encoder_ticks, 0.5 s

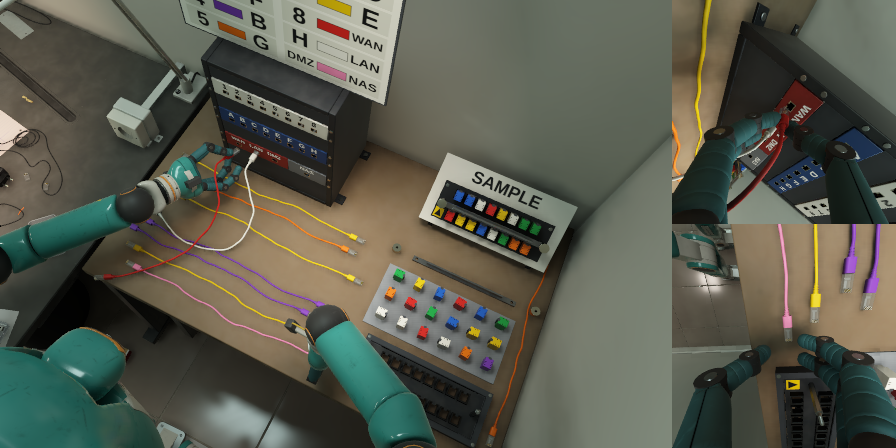R joints 88 78 -103 117 85 -58 56, 374 -299 55, -1 0 -100, 100 2 -1, 29, tips 0 -23 146, 12 23 146, -12 23 147. L joints 40 28 -35 89 -5 -32 -99, 659 93 117, 92 -31 -25, 38 46 80, 12, tips 0 7 145, 12 -11 143, -12 -33 147. Torso joints 481. Base. Camera 159 -394 1171, 40 17 -90, 46 -89 3
3045,2936,875,3384,3012,1385,2688,29,0,-23,146,12,23,146,-12,23,147,2499,2365,1650,3059,1986,1684,923,12,0,7,145,12,-11,143,-12,-33,147,481,0,0,2048

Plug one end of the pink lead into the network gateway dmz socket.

2998,2878,869,3338,2967,1420,2697,22,0,-19,146,12,21,146,-12,20,146,2522,2386,1636,3042,2015,1696,914,0,0,-9,137,12,11,131,-12,-33,147,481,0,0,2048
